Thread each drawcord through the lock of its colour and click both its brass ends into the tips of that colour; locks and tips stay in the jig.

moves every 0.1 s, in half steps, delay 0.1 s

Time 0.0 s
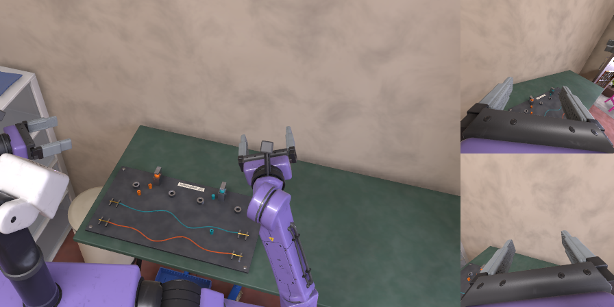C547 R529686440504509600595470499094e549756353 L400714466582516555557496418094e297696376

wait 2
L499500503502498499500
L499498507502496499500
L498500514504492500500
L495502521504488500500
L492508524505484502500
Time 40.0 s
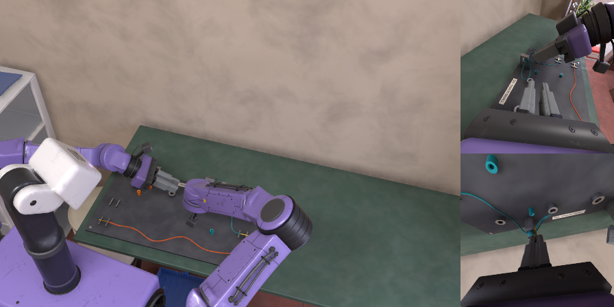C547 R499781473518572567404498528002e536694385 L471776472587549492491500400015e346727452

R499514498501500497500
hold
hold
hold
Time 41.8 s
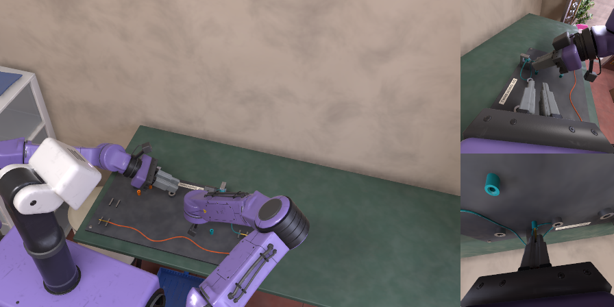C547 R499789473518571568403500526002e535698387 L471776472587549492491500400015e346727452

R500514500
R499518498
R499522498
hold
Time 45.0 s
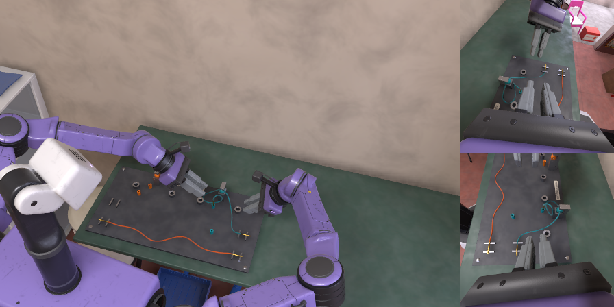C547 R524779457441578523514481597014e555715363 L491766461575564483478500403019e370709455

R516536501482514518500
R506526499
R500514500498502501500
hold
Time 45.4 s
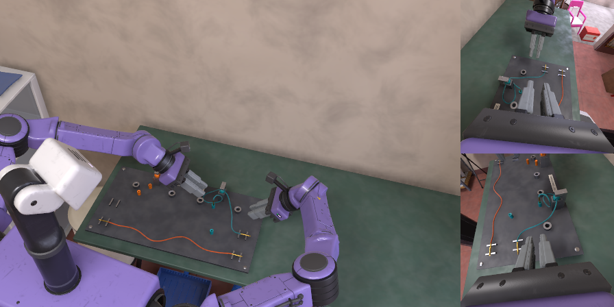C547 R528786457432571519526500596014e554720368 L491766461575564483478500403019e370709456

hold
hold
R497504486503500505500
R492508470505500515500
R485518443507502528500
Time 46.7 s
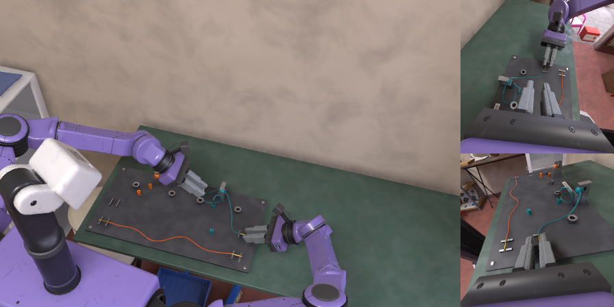C547 R524794442417550525528499596014e558729355 L491766461575564483478500403019e370709456

hold
R499500498500498500486
hold
hold
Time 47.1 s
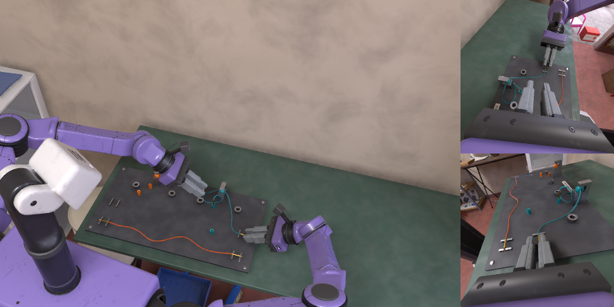C547 R524795442417550525528500596012e558729355 L491766461575564483478500403019e370709456

hold
R500498500 L502500499
R501492502 L514498493501502502500
R502484504 L530494483502502504500
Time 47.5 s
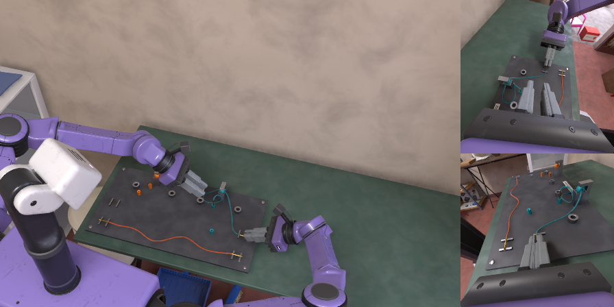C547 R524795442417550524528500596002e558729355 L491766460575564483478500403019e370709456

R504470504499500498500 L555488468502504508500
R507454501497500495500 L578486454503504510500
R509432496496500487500 L591488450504504512500
R511414490495498480500 L591496450504504509500
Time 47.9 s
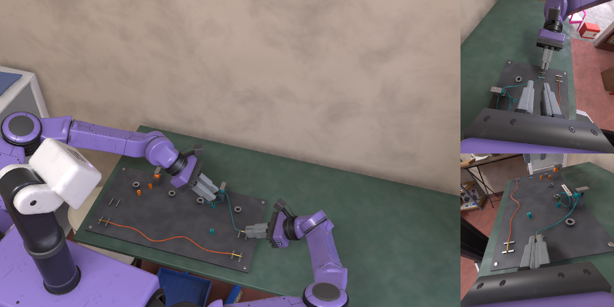C547 R525789443418552524528500596002e558727354 L501764455571567481475499403019e379706455

R511402486494498474500 L579506461504502507500
R508402485491496473500 L562516471
R504416494492496475500 L542520486
R498436505492496479500 L528518493
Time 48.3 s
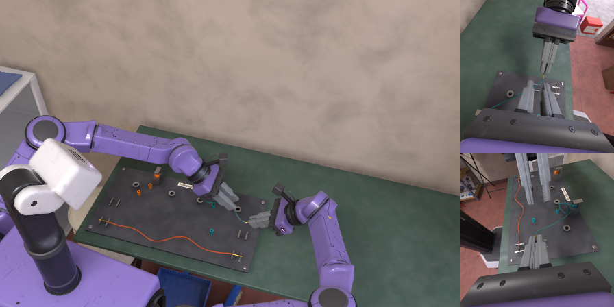C547 R527773440426564521527499596002e559719348 L515766448568571481474500404019e395705451

R492460520496498487500
R487480529498500492500 L504504500
R489494528
R490498521
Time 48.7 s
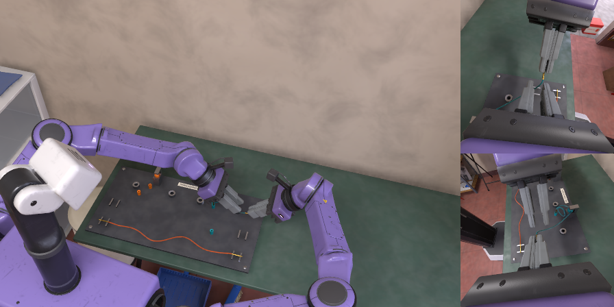C547 R525766444431571518526500597002e559715350 L517767448568571482474500403019e399707450

R495500512500500500500 L500500500
hold
hold
hold
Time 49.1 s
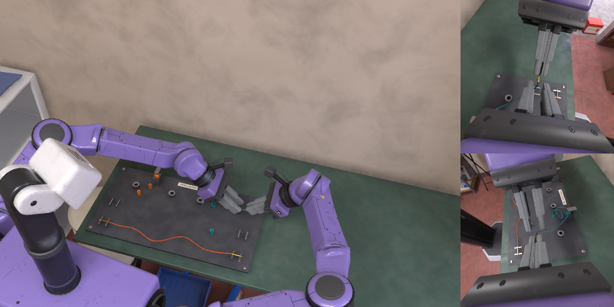C547 R524766446432571518526500597002e558714353 L517767448568571482474500403019e399707450

L504504498
L509510496e515498495
L515514495e519502493
L520514495
L518510496
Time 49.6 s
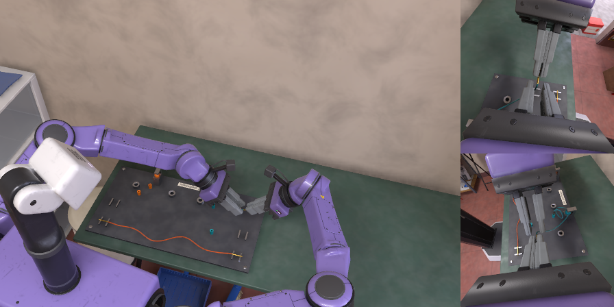C547 R524766446432571518526500597002e558714353 L519769447568571482474500403019e401707450

L513506496
hold
L502500499500500500482
hold
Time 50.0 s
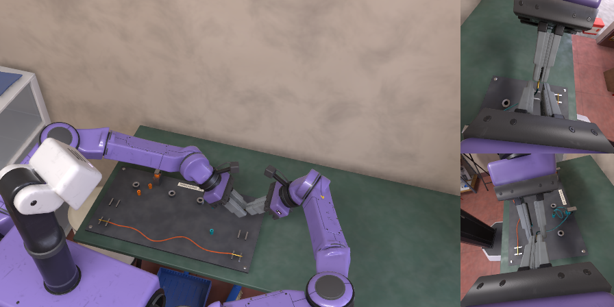C547 R524766446432571518526500597002e558714353 L521770447568571482474500403019e403708449

hold
hold
R500500500500500500511
hold
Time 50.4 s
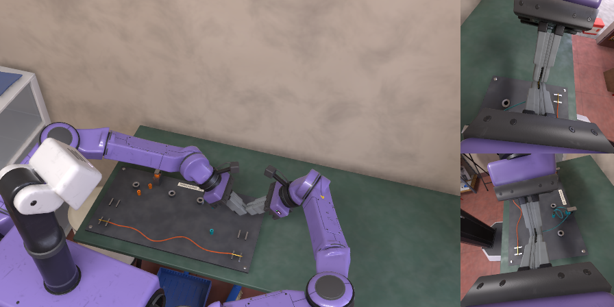C547 R524766446432571518526500597002e558714353 L521770447568571482474500403003e403708449

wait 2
R500498500
R505494497
R512490492501502502500 L498500501501500502500
R513498480504506509500 L495500503507506505500
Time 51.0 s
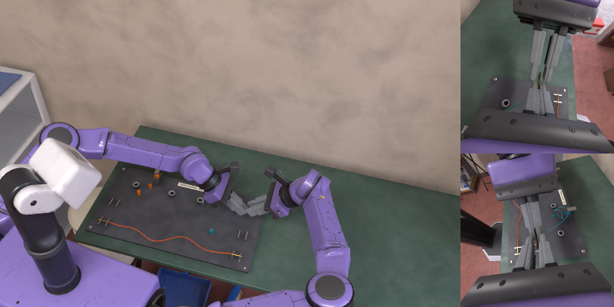C547 R525766446432571518526500597013e558714353 L521770446568571482474500403003e403708449

R508512467507512519500 L487500506518516509500
R497536454510518529500 L478498509535532516500
R489554447512524534500 L468498512550546524500
R483556453512522532500 L461496515568560533500
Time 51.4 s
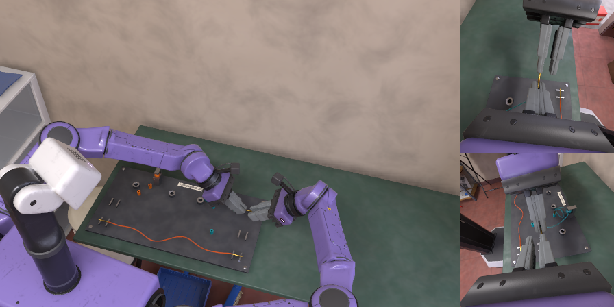C547 R526767441427564525532499595013e560717345 L519770447563575483466507406003e404707448

R484546463508518525500 L456496515580570539500
R488526481505510515500 L454496512586576542500
R494512492 L453500510588580543500e539424436
L455508504589580545500
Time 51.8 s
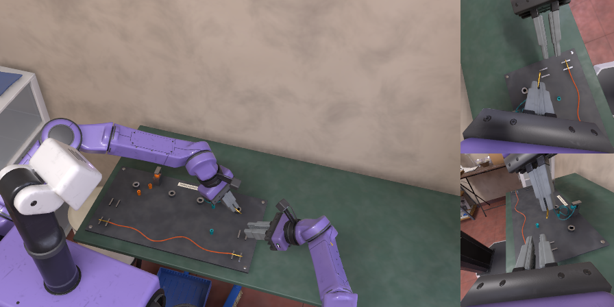C547 R524776434421550537542500591013e560723334 L512770450542591499430532436003e409697442

L456514502589580545500
L458522496588578543500e537448426
L459530494585574540500e530470447
R500500500 L464542491574566537500e524496472
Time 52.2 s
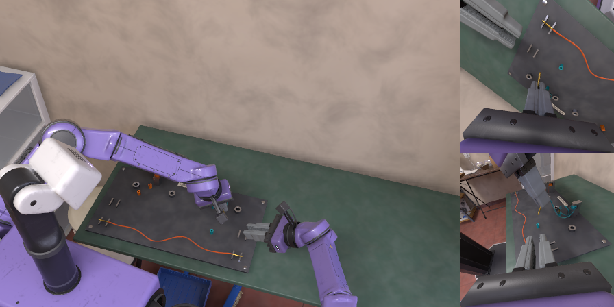C547 R523776434421549537543500590013e560723334 L506771450527592528406531487003e415685430

L470550490562554530500e523518493
L482554491542538522500e521530505
L489552492526524512500e517536512
L496540496e510532515
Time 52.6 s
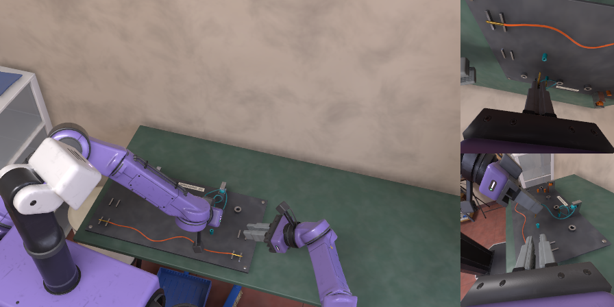C547 R523776434421549537543500590013e560723334 L500778449525579556406506533003e419686427

L496528497505504502500e504526513
L497514499e501516511
hold
hold
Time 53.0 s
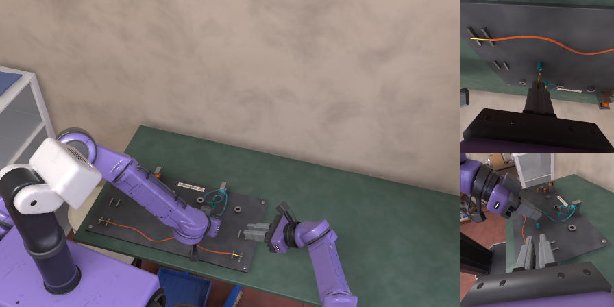C547 R523776434421549537543500590013e560723334 L499785448526575560408500540003e421691429

hold
hold
L500500500e488522526
Le477548552
L500500500e467570568
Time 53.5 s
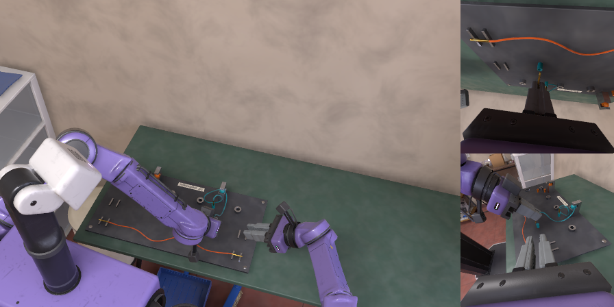C547 R523776434421549537543500590013e560723334 L499785448526575560408499540003e420692430

Le466584566
Le468588556
Le469596549
L500500500502500499500e472594538
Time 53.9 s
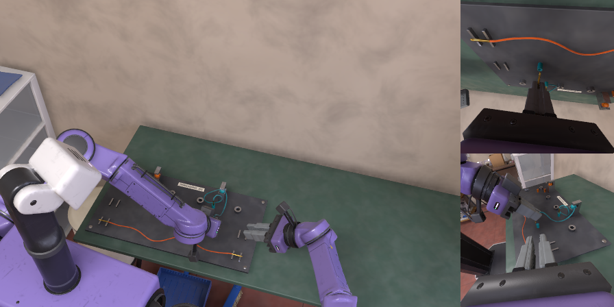C547 R523776434421549537543500590013e560723334 L499785448526576560408500540003e415705441

L500500500511500495500e486566521
L500498500523500488500
L501496497534500483500
L500494496538498481500
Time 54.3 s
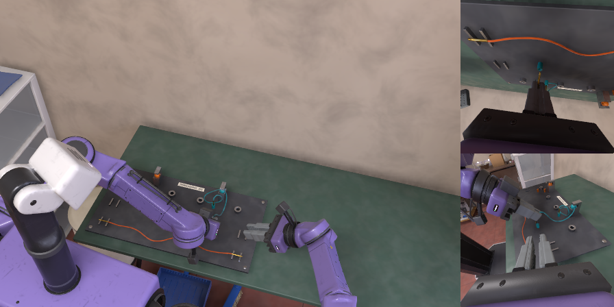C547 R523776434421549537543500590013e560724334 L499785448529570566408500540003e412717446

L500496496527498487500
L499498498516500492500
hold
hold
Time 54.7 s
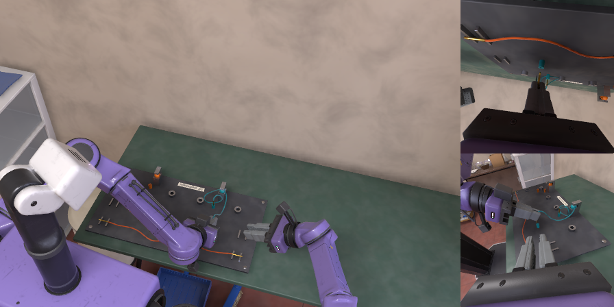C547 R523776434421549537543500590013e560724334 L499785448533557576408501539003e415715443

hold
L500504500497500504500
L500510500
L498514501497498504500e499514503
L498516501499500503500
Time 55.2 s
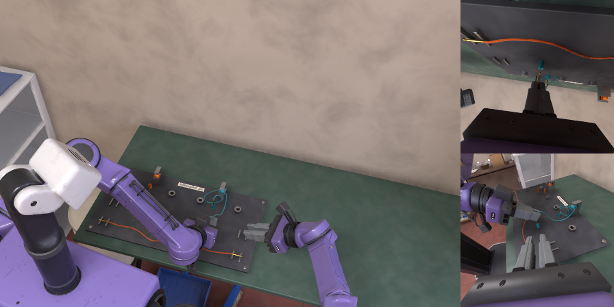C547 R523776434421549537543500590013e560724334 L499785448532557575408500539003e416715443

L498514501
L500512500
L499508498
hold
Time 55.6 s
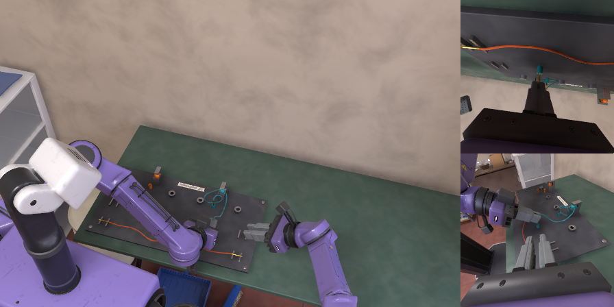C547 R523776434421549537543500590013e560723334 L499788448532558575408499539003e416718443

hold
L500500500
hold
hold
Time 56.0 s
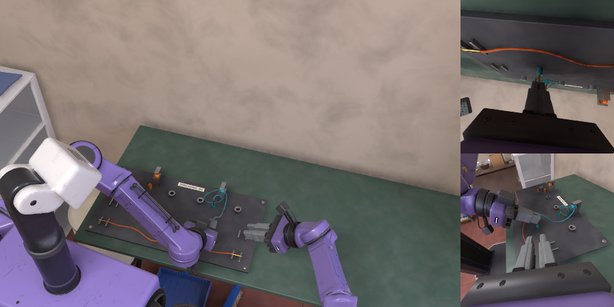C547 R523776434421549537543500590013e560723334 L499788448532558575408499539003e416718443

L500504500
L500510500
L500514500
L500516500
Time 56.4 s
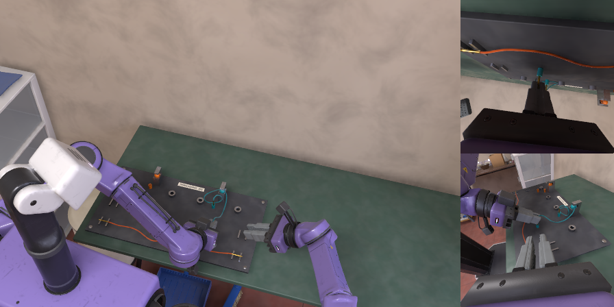C547 R523776434421549537543500590013e560723334 L499789448532558575408499539003e416718443

L500522500
L499526503
L499526503
hold
